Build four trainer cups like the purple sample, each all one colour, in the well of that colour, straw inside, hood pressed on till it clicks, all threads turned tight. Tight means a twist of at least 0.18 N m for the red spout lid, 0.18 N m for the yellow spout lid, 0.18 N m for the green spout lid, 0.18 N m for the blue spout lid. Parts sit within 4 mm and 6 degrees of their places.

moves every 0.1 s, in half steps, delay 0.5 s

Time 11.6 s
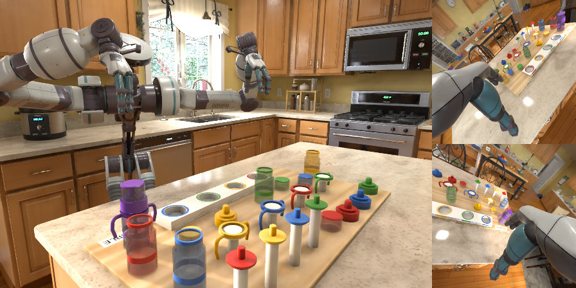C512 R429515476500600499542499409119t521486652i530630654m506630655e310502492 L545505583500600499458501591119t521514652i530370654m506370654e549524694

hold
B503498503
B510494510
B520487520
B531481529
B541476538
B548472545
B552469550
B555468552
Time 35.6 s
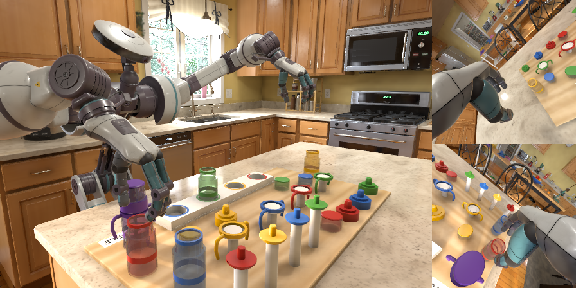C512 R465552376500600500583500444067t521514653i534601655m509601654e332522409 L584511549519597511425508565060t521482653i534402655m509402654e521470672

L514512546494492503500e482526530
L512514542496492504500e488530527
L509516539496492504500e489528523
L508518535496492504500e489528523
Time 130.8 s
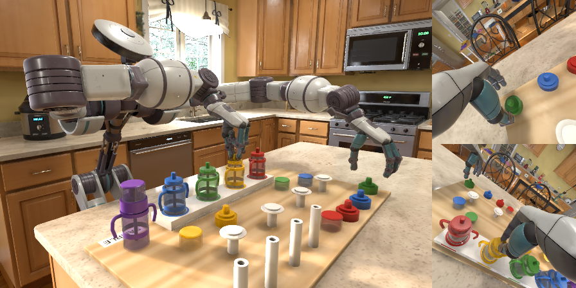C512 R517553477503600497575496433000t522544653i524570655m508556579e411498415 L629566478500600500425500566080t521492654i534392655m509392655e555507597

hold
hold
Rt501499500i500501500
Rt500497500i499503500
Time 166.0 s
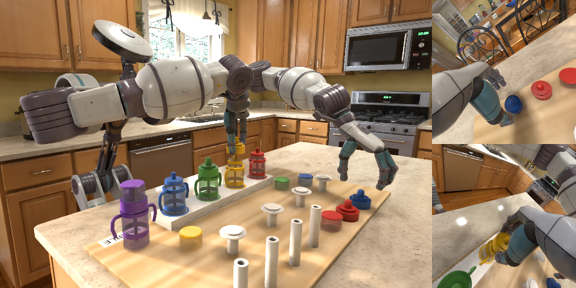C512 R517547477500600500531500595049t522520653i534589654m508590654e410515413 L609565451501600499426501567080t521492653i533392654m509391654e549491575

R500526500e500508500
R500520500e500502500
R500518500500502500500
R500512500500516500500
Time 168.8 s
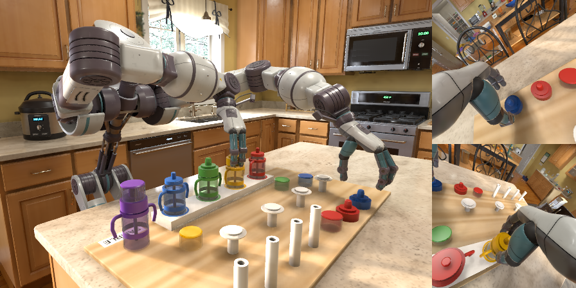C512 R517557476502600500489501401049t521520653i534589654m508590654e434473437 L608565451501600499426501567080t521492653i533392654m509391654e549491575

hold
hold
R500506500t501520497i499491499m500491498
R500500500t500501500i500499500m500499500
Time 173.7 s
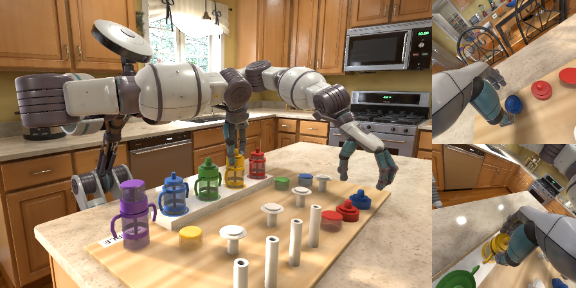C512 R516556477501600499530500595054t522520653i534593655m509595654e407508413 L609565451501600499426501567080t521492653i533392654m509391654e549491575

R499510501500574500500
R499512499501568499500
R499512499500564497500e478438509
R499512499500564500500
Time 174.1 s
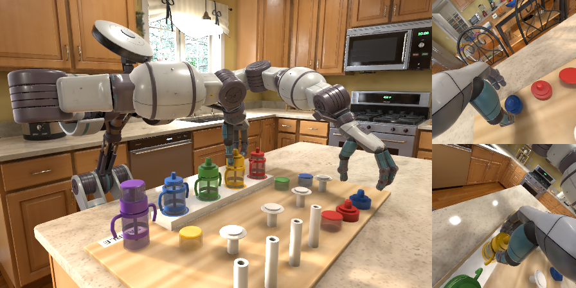C512 R516557477500600499552500585049t521523653i535591654m509593654e400502411 L609565451501600499426501567080t521492653i533392654m509391654e549491575

R497514500500564500500e500470508
R499514499500564500500e511514500
R499514499500566500500e523516502
R499514499499574501500
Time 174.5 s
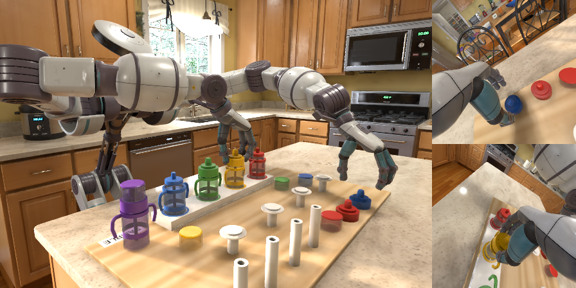C512 R516557477501600500588500547049t521523653i535591654m508593654e393489411 L609565451501600499426501567080t521492653i533392654m509391654e549491575

R500514500499580501500
R499514501499588501500e570472534
R500514500497598503500e592468546
R500514500497604503500e605472555
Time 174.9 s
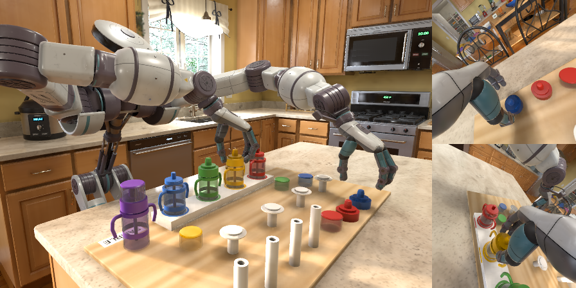C512 R516557477501600500600499503049t521523653i535591654m508593654e395487412 L609565451501600499426501567080t521492653i533392654m509391654e549491575

R500514500497606503500t505536490i497482496m500482495e608480561
R499514501497606503500e606488565
R499514501499606504500e598472574
R499514501499606504500e587454583
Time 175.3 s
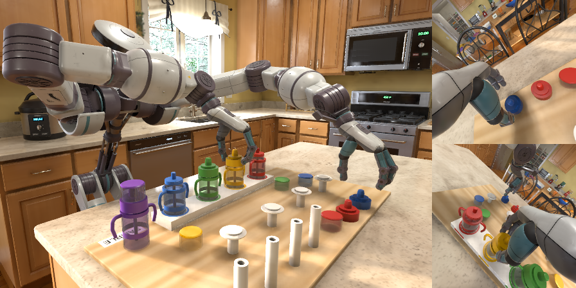C512 R516557477502600501584499445049t521523653i535591654m508593654e408481419 L609565451501600499426501567080t521492653i533392654m509391654e549491575

R499514501499604504500e577462579
R501514501499594504500e563472568
R501514501499580504500e547466564
R500512500500552503500e529470547
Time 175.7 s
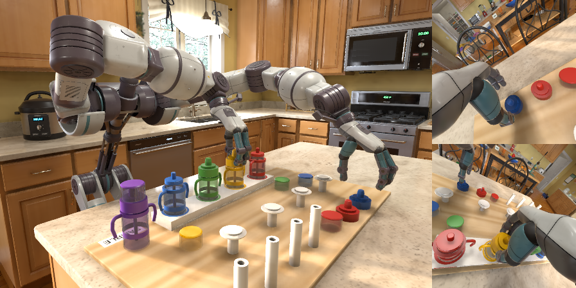C512 R517557477503600501521500402049t523523653i534591654m509593654e427476431 L609565451501600499426501567080t521492653i533392654m509391654e549491575

hold
hold
Rt502536490
Rt501531493i497484497m500485497
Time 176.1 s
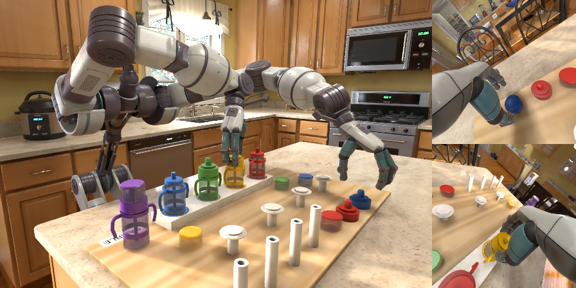C512 R517557477502600499452500412049t523523653i534591654m509593654e439467446 L609565451501600499426501567080t521492653i533392654m509391654e549491575

R500508500t500513498i499493499m500494499
R499502501t501500500i501500500m500499500
Rt500499500i500501500m500501500
R500504500
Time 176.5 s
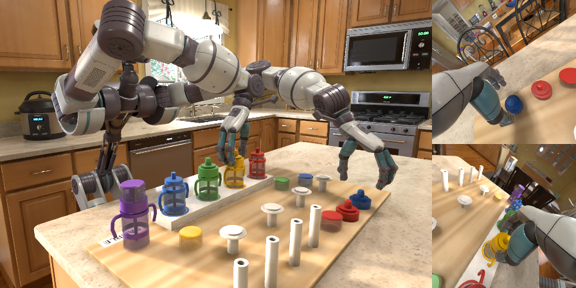C512 R516557477502600499439500421049t523523653i534591654m509593654e441465448 L609565451501600499426501567080t521492653i533392654m509391654e549491575

Rt499500500i499501500m500501500
R500498500500498500500t500499500i500502500m500502500
R500488500500486500500t500495500i500505500m500506500
R500478500500470500500t499495500i500506500
R499482501500442500500t498498500i499503500m500503500e469478487
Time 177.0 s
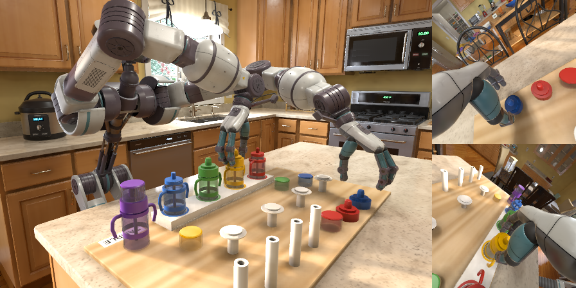C512 R516557477501600499439500421053t523520653i535593654m509594654e440465448 L609565451501600499426501567080t521492653i533392654m509391654e549491575

R499492501500414500500t499501500i499500500m500499500e451478473
R497500500500400500500e437482459
R499500499500396500500
R499500499501394499500t499501500e415504436
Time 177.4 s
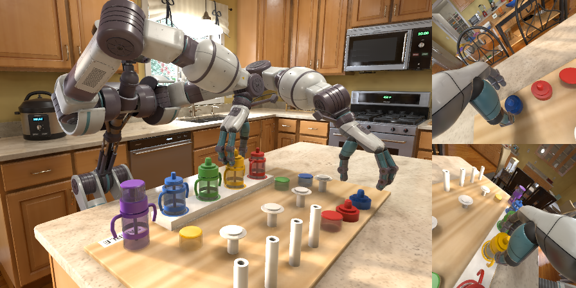C512 R517555477501600499445500417060t523518653i534597654m509598654e439463447 L609565451501600499426501567080t521492653i533392654m509391654e549491575

R497502500503394497500e405512432
R497500500503396497500
R497500500503396497500e401542427
R499500499503402497500
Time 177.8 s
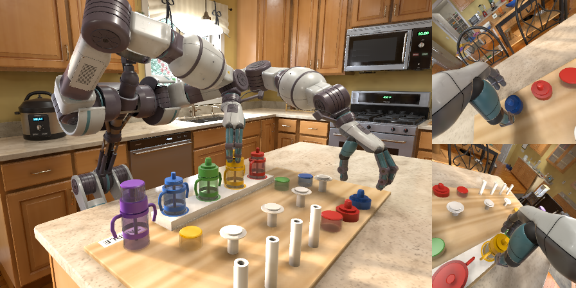C512 R516554477500600499504499400061t522517653i533598654m509599654e427460440 L609565451501600499426501567080t521492653i533392654m509391654e549491575

R500500497503410497500e422532454
R500500497503418497500e438522469
R501498499503428497500
R501500499504436498500e468534475
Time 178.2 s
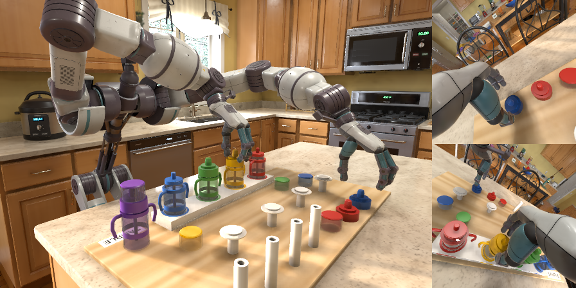C512 R516554478499600499573500431060t521518653i533598654m509599654e408464426 L609565451501600499426501567080t521492653i533392654m509391654e549491575

R501502499504438498500
R503500497503438500500e487564471
R501502499503438500500e499598466
R501502499503438500500e505604469
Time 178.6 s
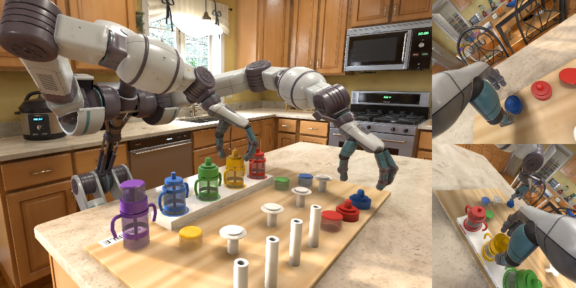C512 R516554477500600498599499489060t521518653i533598654m509599654e395470419 L609565451501600499426501567080t521492653i533392654m509391654e549491575

R500502497501436501500
R501500499501430501500
R501500501503426503500
R501502501503426503500e555552509
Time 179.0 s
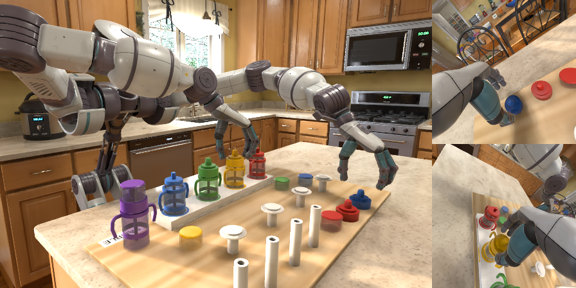C512 R516554477501600498594500534060t521518653i533598654m509599654e393483413 L609565451501600499426501567080t521492653i533392654m509391654e549491575

R503502500501430501500
R503500500500452503500
R500502500500478503500
R499500501
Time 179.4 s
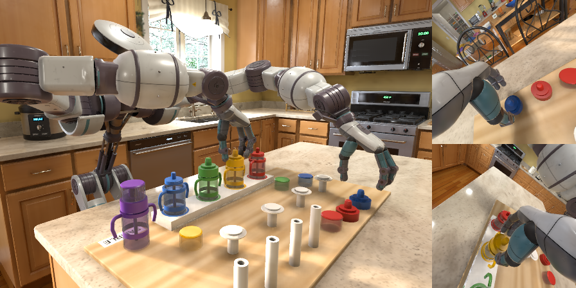C512 R516554477502600498567500575060t521518653i533598654m509599654e399500411 L609565451501600499426501567080t521492653i533392654m509391654e549491575

hold
hold
hold
R500510500t500503500i500497500m501498500
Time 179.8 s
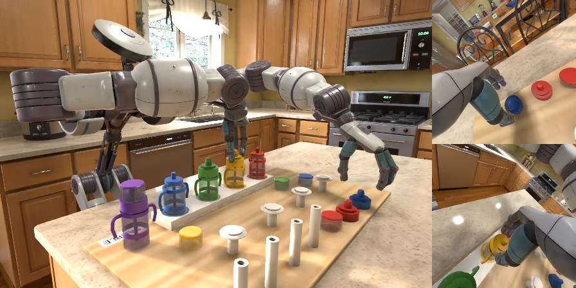C512 R517554477501600499531500595060t521518653i533598654m509599654e407505413 L609565451501600499426501567080t521492653i533392654m509391654e549491575

R500520500t500505500i500495500m501495500
R500518500
R500508500t500499500i500495500m500495500
Rt501500500i501500500m499500500
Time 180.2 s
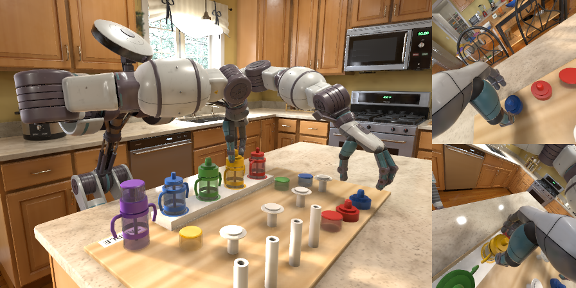C512 R516554477501600499530500595060t521518653i533598654m509599654e407506413 L609565451501600499426501567080t521492653i533392654m509391654e549491575

R500502500500504500500t501514498i500495499m499495499
R499506499500518500500t502529494i499489498m499489497e483488495
R499508499500534500500t503537490i498483496m500484495
R499508501500554500500t504535491i498483497
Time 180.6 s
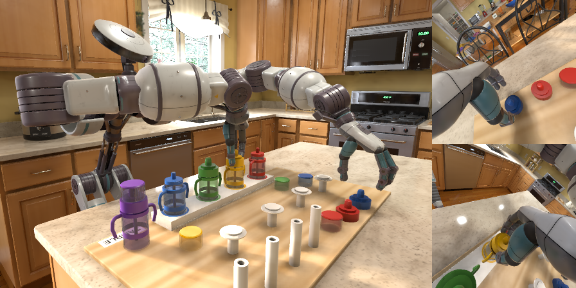C512 R516557477501600499530501595054t521521653i534594654m509594654e407507413 L609565451501600499426501567080t521492653i533392654m509391654e549491575

R499510501500570500500t504536490i498481496m500483495e449456490 Le500500500
R499510501501574499500t504536491e452440496
R499510501501570499500
R499512501500566500500
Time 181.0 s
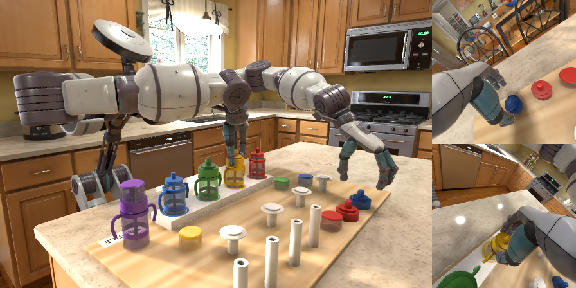C512 R516557477501600499538501592050t521523653i534593654m509593654e404505412 L609565451501600499426501567080t521492653i533392654m509391654e549491575

R499512501500564500500
R499512501499564499500
R499512501499562499500e503482506
R499514501500564500500e517530497
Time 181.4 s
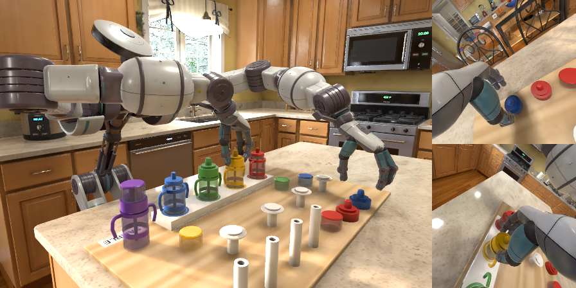C512 R516557477500600499577500564049t520523653i534593654m509593654e395494411 L608565451501600499426501567080t521492653i533392654m509391654e549491575

R499514499500574500500e531546496
R499514499499584501500
R499516501499592501500
R500518503499598501500e587476539
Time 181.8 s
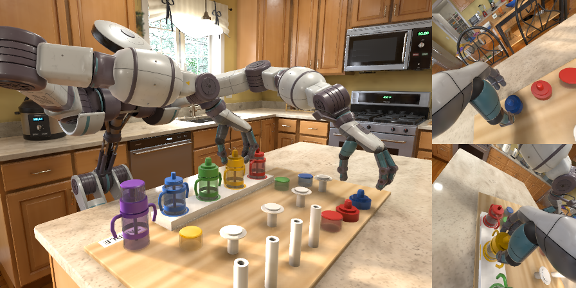C512 R516557477501600499598500522049t520523653i534593654m509593654e393484413 L609565451501600499426501567080t521492653i533392654m509391654e549491575

R499518501497600503500e599478547
R500518500497598503500e603482554
R500520500497588503500e595494551
R499520501496574504500e579498545
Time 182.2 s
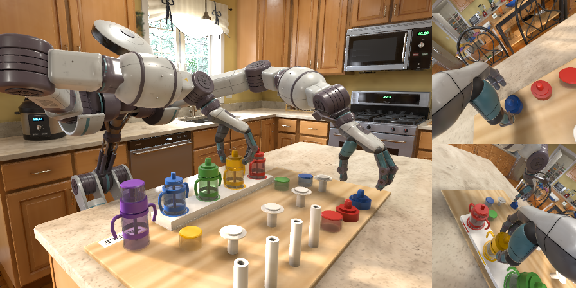C512 R516557477501600501594499466049t520524653i535593654m509593654e402488414 L609565451501600499426501567080t521492653i533392654m509391654e549491575

R499524501497558506500e562480545
R500528500499544504500e546470541
R499530501499538504500e538468539
R499534499499536504500e536474537
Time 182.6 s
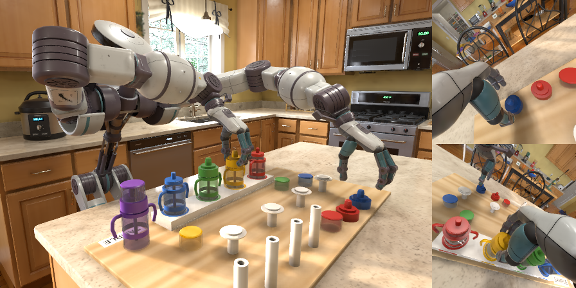C512 R516557477503600501549499413049t520523653i535593654m509593653e420483424 L609565451501600499426501567080t521492653i533392654m509391654e549491575

R499534499500532503500e532488530
R500534500500526503500e526490525
R500532500502516504500e520494519
R497532500502508504500
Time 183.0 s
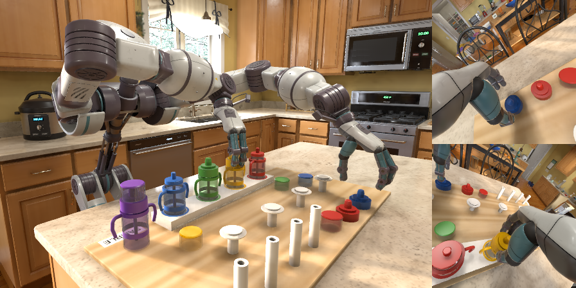C512 R516558477503600500511499401049t520523653i535593654m509593653e429477432 L608564451501600499426501567080t521492653i533392654m509391654e549491575

hold
hold
R499532501501504501500
R499530501501508501500
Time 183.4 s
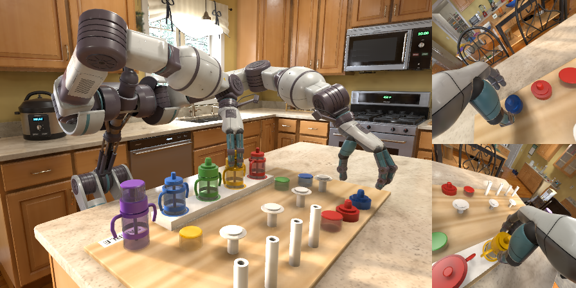C512 R517558477503600499491499400049t517524652i535592654m510593653e433471437 L608565451501600499426501567080t521492653i533392654m509391654e549491575

R499530501502512504500
R499530501502512504500
hold
hold
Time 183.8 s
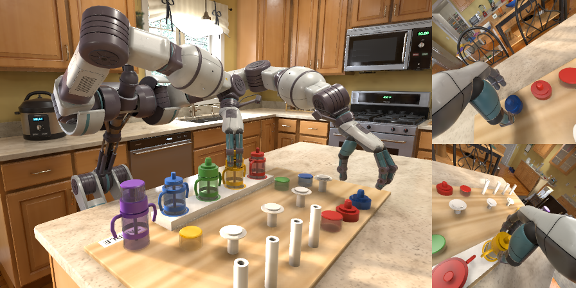C512 R516558477502600499489499401049t518524652i535592654m510593653e433471438 L608565451501600499426501567080t521492653i533392654m509391654e549491575

R497514500501492501500t506527494i498487498m499486497
R497502500501484501500t502509499i499496500m500495500
R497498500t499500500i500499500m501500500
R499498501501498501500t498500500i500500499m500501500
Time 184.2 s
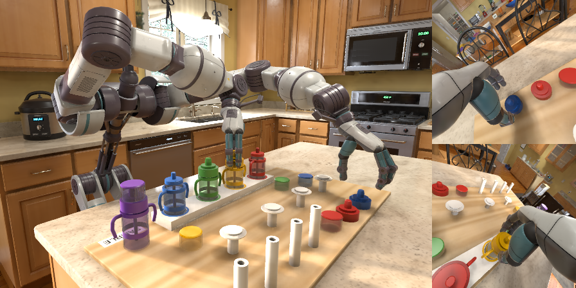C512 R517558477502600499483499402049t516524652i535592654m510594653e434472438 L608565451501600499426501567080t521492653i533392654m509391654e549491575

Rt498500500i500501500
Rm500501500
Rt500498499i500503500m500503499
Rt502493500i499507500m500507500
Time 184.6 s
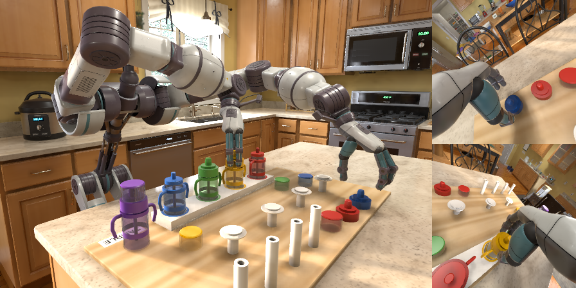C512 R516557477502600499490499401051t518523653i535593654m510594654e432471437 L609565451501600499426501567080t521492653i533392654m509391654e549491575

Rt504494500
R500500500i499503501m499503501
Rt503500500m499499500 L500502500t500497500i500502500m500501500
Ri499499500 L501516499t500494500i500506500m500505500
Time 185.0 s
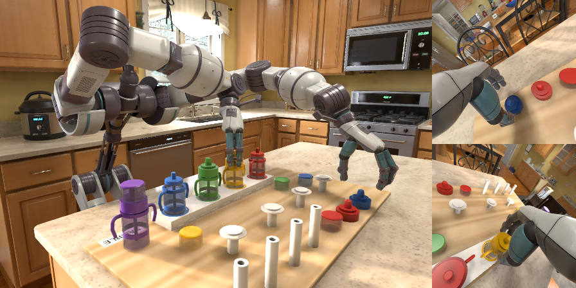C512 R516557477501600499490499401054t516521653i535595654m510596654e433471437 L609565451501600499426501567080t521492653i533392654m509391654e549491575

L503532497t500494500
Rm500499501 L500548497t500495500i500506500m500505500
L499554499t500496500i500505500m500505500e503520494
L500552500t500496500i500505500e503520491
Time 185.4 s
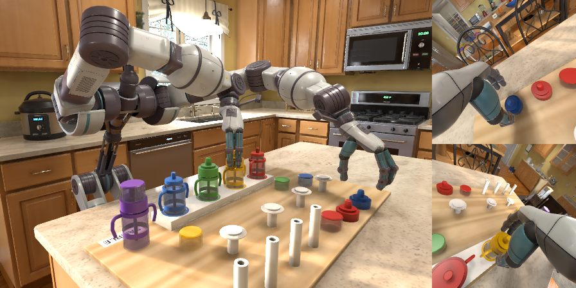C512 R516557477501600499490500401066t520515653i534601655m509602654e433471437 L609565451501600499426501567080t521492653i533392654m509391654e549491575

Rt501500501 L500540500t500496500i500505500m500504500e503518494
L499530501t500496500i500505500m500504500e503514494
L500520500t500496500i500505500m500504500e500506497
L500508500t500496500i500504500m501504500
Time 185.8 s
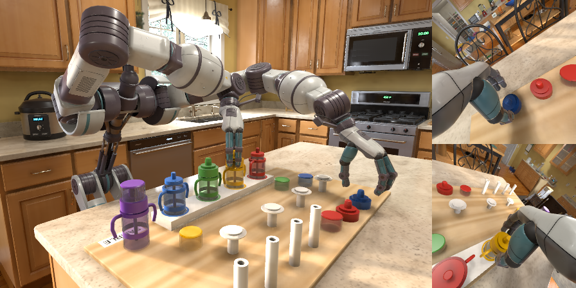C512 R516557477501600499489500401064t521516653i534600654m509600654e433471437 L609572450501600499426501567067t522485653i533399654m509397654e549495574

L500502500t500501500i500499500m501504500
Lm500504500
Lt499500500i501500500m500499500
Lt501486498i500506499m500504499
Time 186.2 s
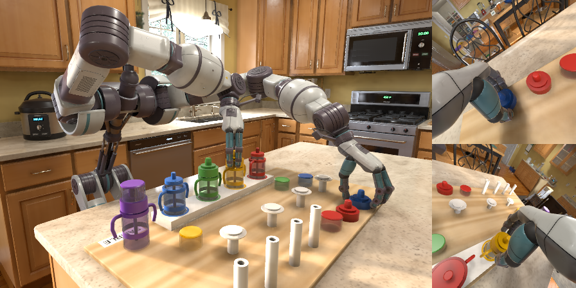C512 R516557477501600499490500401064t521516653i534600654m509600655e433471437 L609580450501600499426501567057t522481653i533405654m509403654e550498573

Lt502473495i499513498m499510497
Lt503464491i498518496m499517495
hold
R500498500t500499500i500501501m500502500 Lt503465491i498520496m500518495
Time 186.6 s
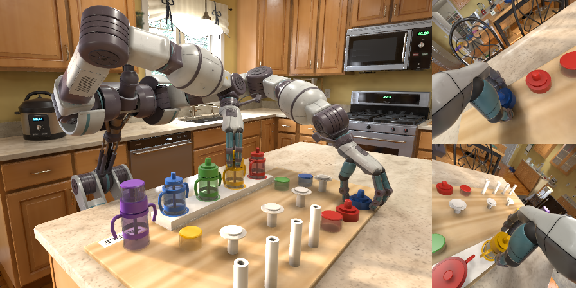C512 R516557477501600499490500401064t521516654i534600654m509600655e433471437 L609581450501600499426501567056t521482653i534405654m509406654e550498573

R500482500500498500500t500495500i500505501m500505500
R498462496t500492500i500508500m500508500
R490442476500498500500e466470492
R479432452500498500500e444462483
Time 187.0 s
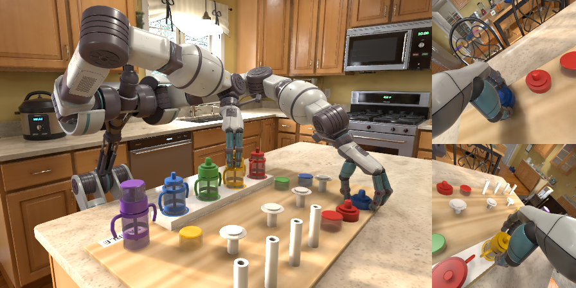C512 R516557477501600499490500401064t521516654i534600654m509600655e433471437 L609581450501600499426501567050t521477653i534407654m509407654e550498573

R469440429500496500500
R461456413 L499498499
R457472403500494500500e414498454 L491486497500498500500
R458480402500490500500e410500456 L482468496500496500500
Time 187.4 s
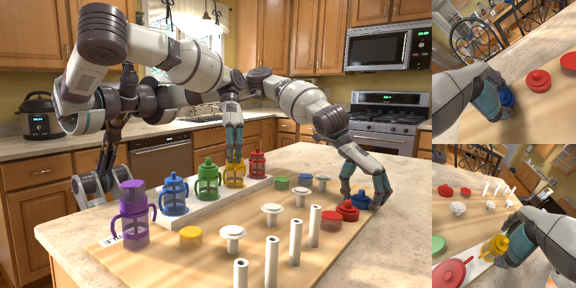C512 R516550475501600499491499400078t521509654i534608655m509607655e429467437 L609581450501600499426501567050t521478653i534408654m509408654e550498573

R457484401500488500500e408506457 L453452491500494500500
R455488402500486500500e407514458 L423448488500494500500
R454490401500486500500e406516463 L405452484500494500500
R455494399499488499500e412520468 L402462484501490501500
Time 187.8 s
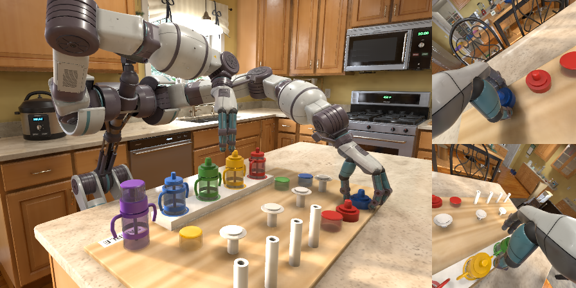C512 R508540458501600499494499400080t521508654i534609655m509608655e412464428 L608580450501600499425501566050t521478653i534408654m509408654e550497573

R458496399499490499500e412522471 L412470485501480501500
R458498399499490499500e416524475 L425478486503468500500
R458496399500490500500e417524479 L425480486501462501500
R457498401500490500500e422524484 L416478484501460501500
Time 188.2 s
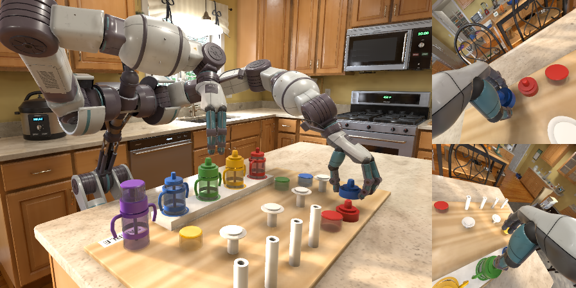C512 R498537437500600500504500400080t521508654i534609655m509608655e392466420 L594570448501600498422502563050t521478653i534408654m509408654e548488575

R455498399499492499500e426530485 L408476484503460500500
R457496401499492499500e429544482 L401472483503462500500
R455500399499492499500e434554482 L395474483501462501500
R457502401499492499500 L392476480503464503500
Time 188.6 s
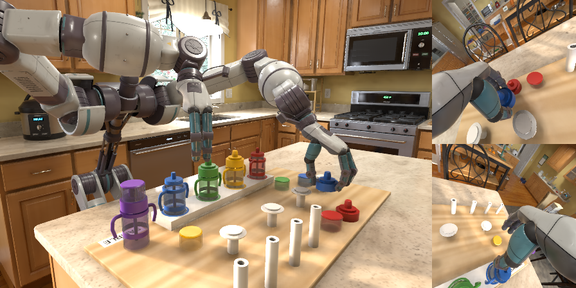C512 R489536415500600500512500401080t521508654i534609655m509608655e374471414 L577564445501600498411502546050t521478653i534408654m509408654e544478570

R458500399499492499500 L391476479504466501500e450470430
R458500399499492499500 L389476480503466500500
R457500401499492499500 L388474482503466500500e460500432
R455500402499492499500 L388476482503464503500e464512433
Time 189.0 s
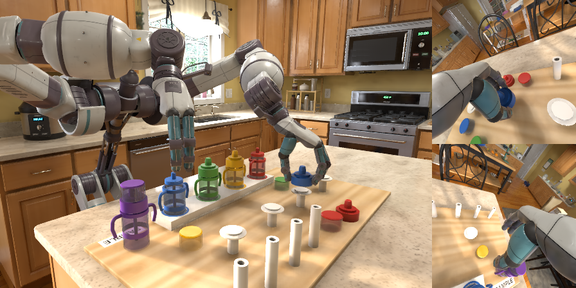C512 R480535394500600500518500402080t521508654i534609655m509608655e359480411 L556559442501600497402502519050t521478653i534408654m509408654e536470559

R457498401499490499500 L395480480503462503500
R459498401499490499500e472516501 L401480483503462500500
R461500408499492499500e480512500 L406482483503462500500
R463500417499494499500e483512500 L413484484501460501500
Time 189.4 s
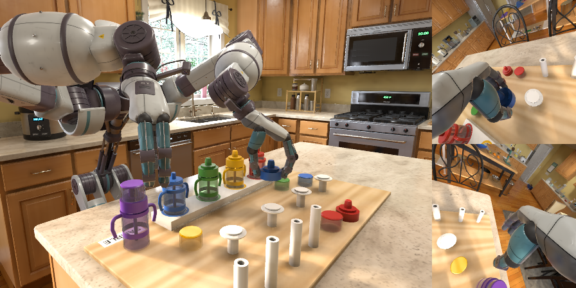C512 R471535372500600499524499403080t521508654i534609655m509608655e348486410 L533553438502600498400501494050t521478653i534408654m509408654e527466545

R474498440499496499500e489508500 L423486485501460501500
R486500462 L429488488503462503500e463524449
R494498483499498499500 L419486486503472503500e478546451
R498500496 L406488485501484501500e486566451
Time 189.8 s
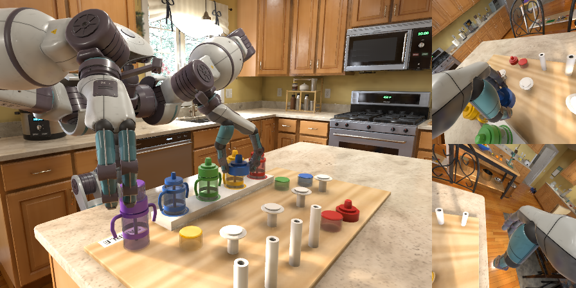C512 R462535352500600500531499405080t521508654i534609655m509608655e342490410 L512549434502600498406501467050t521478653i534408654m509408654e517466532

L401490483501492501500e475552451
R500500500 L408496484501494501500e461522457
L430502486501494501500e461504468
L457510493e475504479
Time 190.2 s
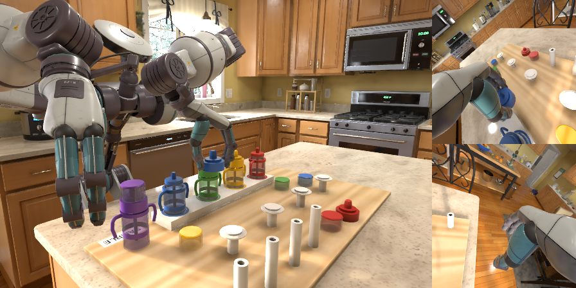C512 R457535342501600500533499406080t521508654i534609655m509608655e340491410 L495546432501600499418500443050t521478653i534408654m509408654e509471521

L483508498
L496504499499498501500
hold
L500500500
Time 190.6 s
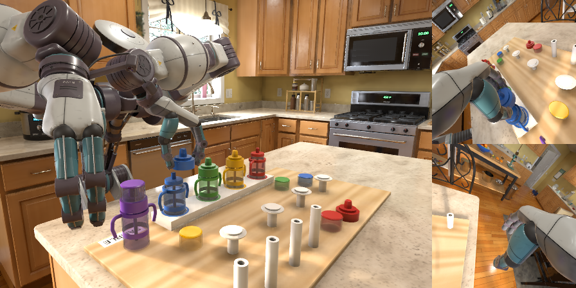C512 R457535342501600499533499406080t521508654i534609655m509608655e340491410 L476545428501600499421500439050t521478653i534408654m509408654e502477512

hold
hold
L497510503501500501500
L496522504
